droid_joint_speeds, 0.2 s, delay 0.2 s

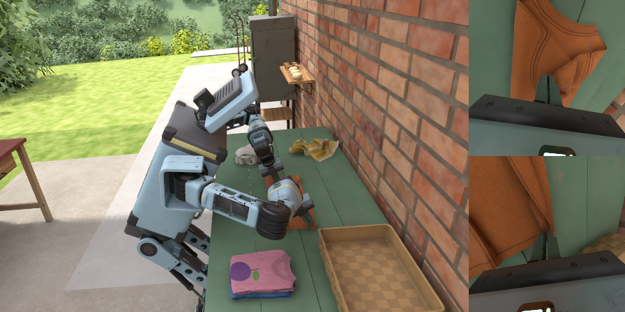R joints 113 38 -101 117 -131 76 -3, 524 -145 804, 47 -1 -88, 88 0 47, 5. L joints 117 45 -104 132 57 -80 3, 432 168 815, 34 1 -94, 94 1 34, 2. Torso joints 364. Base. Camera 275 -1298 1717, -3 89 -45, 100 -1 -9

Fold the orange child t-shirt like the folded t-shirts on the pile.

[0.01, 0.03, 0.00, 0.05, 0.01, 0.02, 0.01, 0.94, 0.03, -0.02, 0.02, -0.01, 0.11, -0.05, -0.02, 0.96, 0.000, 0.000, 0.000, 0.00]
